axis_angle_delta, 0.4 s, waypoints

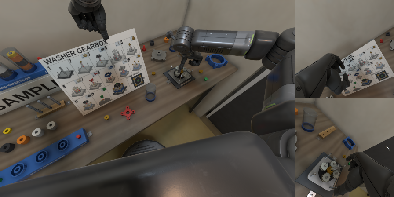R 479 -331 110, -7 -3 -100, 38 -93 0, 69, tips 15 -10 123, 15 104 124, 6 43 74, -10 40 66, -21 39 59. L 458 57 343, 0 -1 -100, -91 -42 0, 6, tips 17 -32 106, 18 -62 108, 6 -44 75, -10 -40 66, -22 -39 59. Base. Head -12 59. Camera 72 -15 565, 48 -11 -87, -21 -98 0

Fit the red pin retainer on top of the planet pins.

right position: -0.3 0.7 1.2; rotation: 0.14 -0.13 0.98 1.8; gripper: 5.5; thumb: 0.0 1.1 0.1; index: 0.0 -1.2 0.1; middle: 0.0 0.0 0.0; ring: 0.0 0.0 0.0; little: 0.0 0.0 0.0
left position: 0.0 0.0 0.0; rotation: -1.00 0.01 0.03 0.1; gripper: 0.6; thumb: 0.0 0.0 0.0; index: 0.0 0.0 0.0; middle: 0.0 0.0 0.0; ring: 0.0 0.0 0.0; little: 0.1 0.0 0.0
base: 0.0 0.0 0.0
